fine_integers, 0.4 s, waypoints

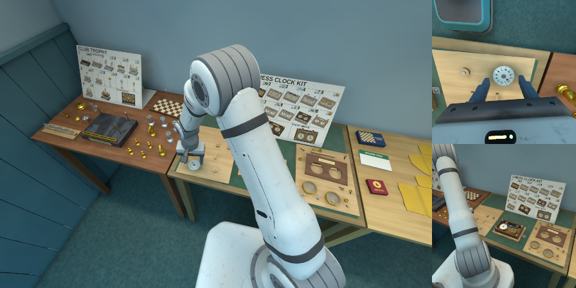R 419 363 52, 0 0 -100, -15 99 0, 64. Base. Camera -3 166 764, 60 13 -79, 21 -98 0
41889,36290,5184,-2326,31328,34,6372,0,0,0

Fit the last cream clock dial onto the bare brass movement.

41882,36195,2731,-2330,31343,175,6372,2,0,0
